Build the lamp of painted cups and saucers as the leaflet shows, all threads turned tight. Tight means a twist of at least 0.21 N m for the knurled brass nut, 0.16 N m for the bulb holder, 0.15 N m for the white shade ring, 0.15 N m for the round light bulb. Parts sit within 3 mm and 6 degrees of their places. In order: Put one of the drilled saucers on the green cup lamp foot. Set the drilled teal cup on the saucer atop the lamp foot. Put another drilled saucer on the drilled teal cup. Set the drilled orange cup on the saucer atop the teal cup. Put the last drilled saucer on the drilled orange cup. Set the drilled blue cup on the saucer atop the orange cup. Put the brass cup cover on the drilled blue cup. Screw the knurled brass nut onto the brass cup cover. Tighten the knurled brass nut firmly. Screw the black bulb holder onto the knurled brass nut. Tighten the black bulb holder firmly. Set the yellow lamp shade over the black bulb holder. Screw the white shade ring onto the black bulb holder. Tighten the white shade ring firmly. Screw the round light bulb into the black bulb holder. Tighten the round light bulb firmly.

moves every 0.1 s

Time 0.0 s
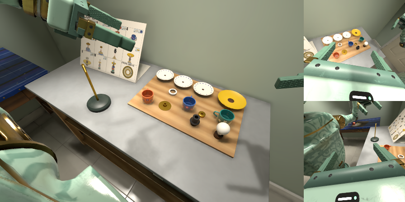C548 R548537281404524511511499599110e602577226 L480527327579552531537500407110e383546308 E535547

hold
R499497499e504493496 L499497499
R499490498e510480489 L499490498e501493500
R499481498e511468485 L499481497e500485500
R499475498501500500500e510462486 L499475498501500500500e499477498
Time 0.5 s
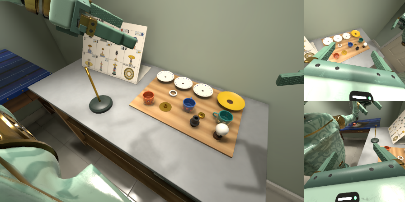C548 R549536282404524511511499599110e606574224 L481526328579552531537500407110e384548310 E535547

R499473499e507462489 L499474499e498473497
R501476500e504466491 L500476500e497474497
R501479500e502470491 L500479500e497476496
R500481500e501472492 L500480500e497479496
R500480500e501471493 L500480500e498478497
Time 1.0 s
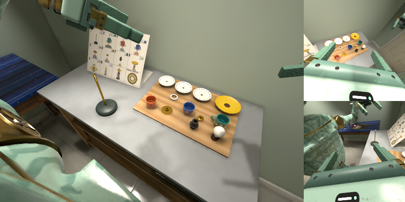C548 R552535287404524511511498599110e611567224 L484525333579552531537501407110e386545313 E535547

R501482500e501472492 L500482500e498479497
R501487500e500475491 L501487501e499485497
R501495501e500485494 L501495501499500500500e500494499
Re501495497
R500500501499500500500
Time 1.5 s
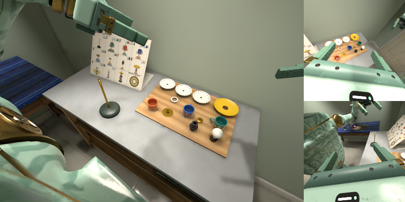C548 R554538289404524511511498599110e613563222 L486528335579552531536500407110e387545314 E535547

hold
hold
hold
B500501505
B501503515
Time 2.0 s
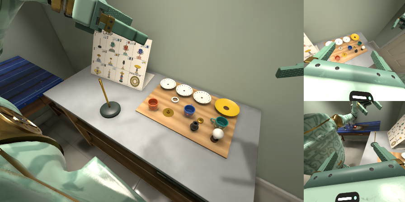C548 R554537289404524511511499599110e613563222 L486528335579552531537500407110e387545314 E535547

B502504525
B502506534
B503508543
B504509552
R499500500 B504511560
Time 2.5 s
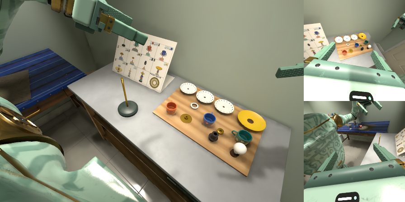C548 R554537289404524511511499599110e614563219 L486528335579552531537500407110e389545315 E535547

B504512566
B504513571
B505514575
B505514577
B505514579
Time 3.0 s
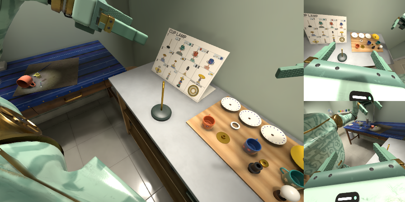C548 R554537289404524511511499599110e614563218 L486528335579552531537500407110e390545316 E535547

B505514579
B505514576
B505514573
B504513569
B504512564
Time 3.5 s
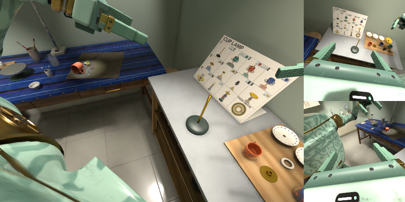C548 R554537289404524511511499599110e614563218 L486528335579552531537500407110e390545315 E535547

B504510557
B503509549
B503507540
B502505531
B501504521
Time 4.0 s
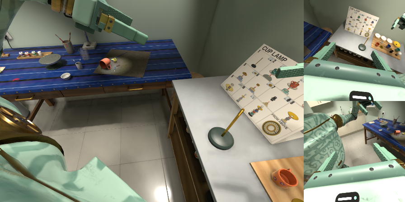C548 R554537289404524511511499599110e614563221 L486528335579552531537500407110e388545314 E535547

B501502511
hold
hold
hold
hold
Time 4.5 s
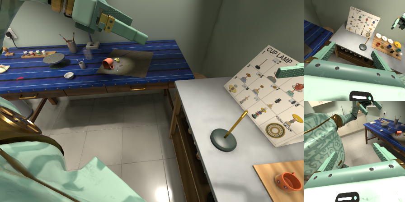C548 R554537289404524511511499599110e613563222 L486528335579552531537500407110e387545314 E535547

hold
hold
E498500
E483498
E456496
E424492
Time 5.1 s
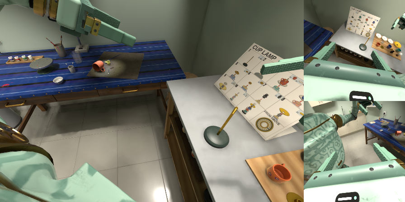C547 R547538295403524501501499600110e613563235 L475528333576552539546500411110e378545301 E529547

E393489
E369487
E354486
E349485
E356486
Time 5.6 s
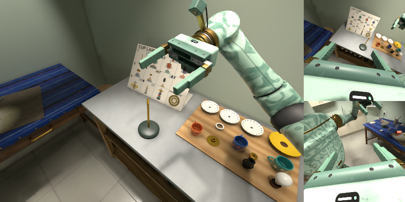C543 R497539311423524442440499580110e586565304 L416529298536552577591500458110e359546214 E492543

E373488
E399490
E433493
hold
hold
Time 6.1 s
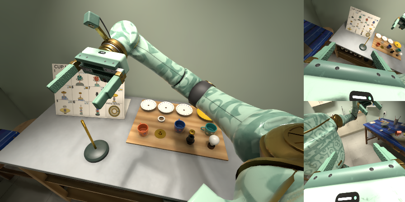C540 R455540300462524411408499539110e536566338 L392530248493552585600500509110e384548146 E461540

hold
hold
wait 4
R500498499499500502500
R499495499499501504500e502500500
R497492498498502506500e504498501
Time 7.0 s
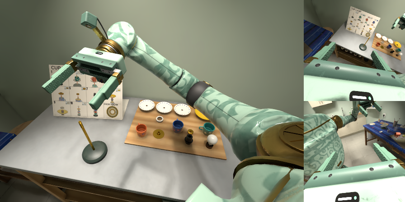C540 R454539299462522410408497538110e535566339 L391531247492552585600500510110e385548145 E461540

R496489498496502509500e505499501
R495485498495503511500e506500501
R494481500493505512500e508500501
R493478501492506514500e510500500
R493476502490508515500e511500500
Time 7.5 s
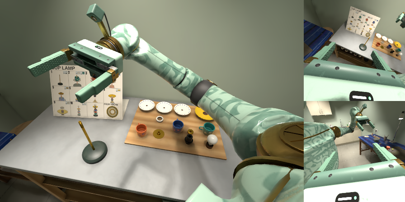C540 R451530299452504412413482546110e539565339 L391530247492552585600500510110e385548145 E461540

R492473506488510515500e513500500
R491471511487513515500e513499501
R490472516486516513500e514500500
R489474521485518511500e514501500
R488477528484520509500e515500500
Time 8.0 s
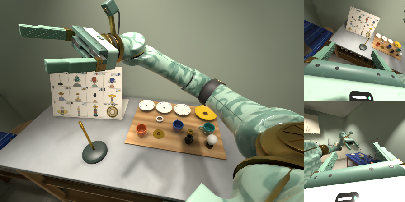C540 R445515306435470431434477572110e546565339 L391530247492552585600500510110e385548145 E461540

R488483535484523506500e516499499
R488492539484525501500e516499498
R489503543484525497500e516499498
R490513545485526493500e516499499
R491525545487526488500
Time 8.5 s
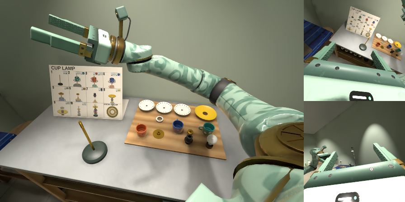C540 R438514328412458478474502597110e554563339 L391531247492552585600500510110e385548145 E461540

R494535543488525484500e515498498
R499544539490523480500e515497497
R505552533491521477500e515496498
R510557527493518475500e514496498
R514557521494515474500e513496498
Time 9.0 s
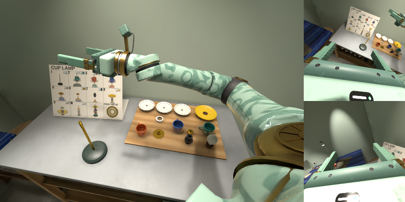C540 R438536346402489518516519597110e562562338 L392530247492552585600500510110e385547145 E461540

R518555514496512474500e511495498
R521553508497510474500e510495498
R523548504497507475500e509496498
R523542501498505478500e508496499
R522536499498503480500e506497499
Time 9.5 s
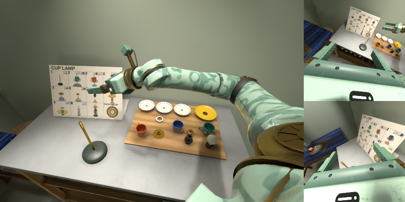C540 R449565352413535535541510590110e568561337 L391531247492552585600500510110e385548146 E461540

R520529498499502483500e505498499
R517522498499501487500e504498499
R512515498499501490500
R507508498499500494500
R503503499
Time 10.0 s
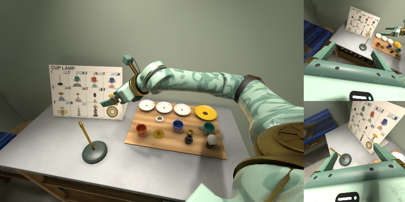C540 R458578351427557537545500589110e570559336 L391530247492552585600500510110e385548145 E461540

hold
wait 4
R500499499
hold
hold
R507507509
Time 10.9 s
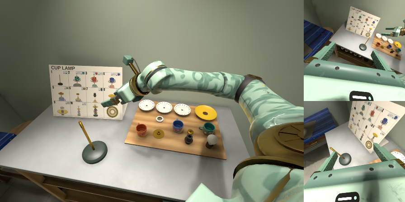C540 R459579351427557536545500589110e570559336 L391530247492552585600500510110e385548145 E461540

R514515519500501500500
R520522528500504499500
R524527533500507499500
R525529535500508499500
R526529536499507499500
